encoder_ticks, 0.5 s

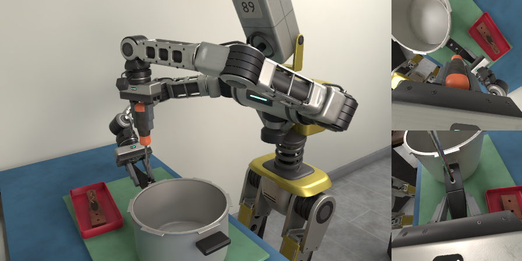R joints 78 53 -90 93 -53 55 -69, 461 -124 122, -3 74 -67, 100 3 0, 40. L joints 118 -9 -101 54 -59 95 88, 460 -83 317, 0 0 -100, 45 -89 -1, 35. Torso joints 456. Base. Camera 766 728 611, -47 -81 -35, -86 52 -3
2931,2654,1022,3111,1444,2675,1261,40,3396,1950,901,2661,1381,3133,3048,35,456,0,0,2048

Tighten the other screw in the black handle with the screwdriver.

2929,2653,1021,3109,1444,2676,1259,30,3355,1959,971,2671,1307,3161,2298,25,457,0,0,2048
